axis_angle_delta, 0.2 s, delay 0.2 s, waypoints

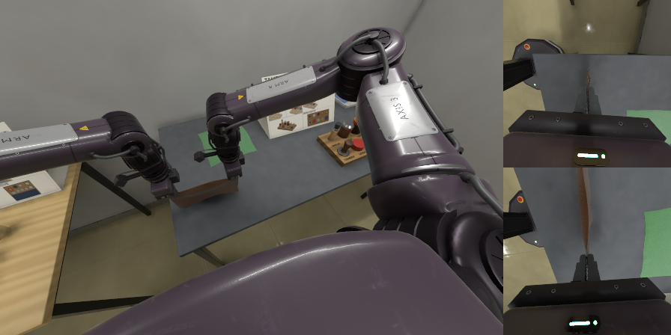R 458 -79 137, 0 0 -100, 100 -2 0, 2. L 466 129 135, 0 0 -100, 100 -3 0, 2. Base. Camera 125 -26 659, 54 -21 -81, -36 -93 0

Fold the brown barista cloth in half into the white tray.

right position: 2.2 -1.0 6.9; rotation: -0.04 -0.99 0.09 9.7; gripper: 0.0
left position: 1.7 -1.0 7.0; rotation: -0.02 -0.99 0.11 10.0; gripper: 0.0
base: 0.0 0.0 0.0
